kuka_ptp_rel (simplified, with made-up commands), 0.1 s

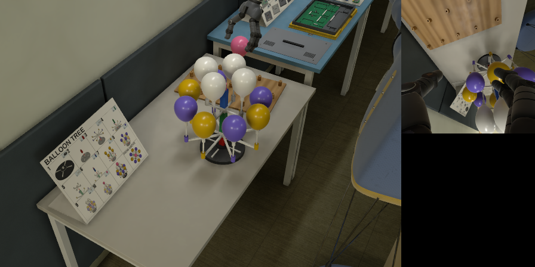R joints 96 75 -99 96 -66 18 -39, 747 -545 1103, 20 40 -89, -90 44 -1, 112, tips 0 -68 176, 15 66 178, -15 67 178. Torso joints 844. Base. Camera 218 1142 2138, 29 -69 -67, -92 -39 -1

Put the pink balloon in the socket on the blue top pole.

PTP_REL {A1 0.29, A2 0.12, A3 -1.51, A4 -2.09, A5 1.27, A6 0.10, A7 0.51}
GRIP(112.2)
